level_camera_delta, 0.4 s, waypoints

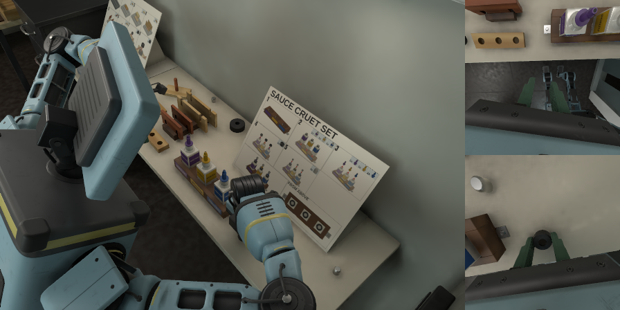R 43 881 508, 0 100 0, 63 0 -78, 34. L -262 728 753, 0 100 0, 41 0 -91, 30. Base. Camera 897, 1 73 68, 100 -1 0

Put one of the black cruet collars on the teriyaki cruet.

R493374512501494500488 L500500500 B500500500
